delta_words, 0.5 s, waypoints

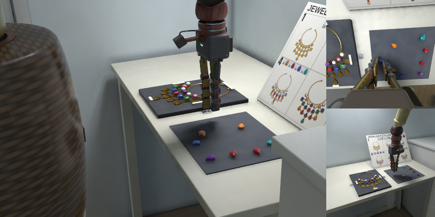R 102 402 965, 0 100 0, 28 0 -96, 14. Camera 1246, -2 39 92, 100 6 0

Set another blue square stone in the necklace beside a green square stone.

R left 39 up 5 away 133 cw 44 close 14
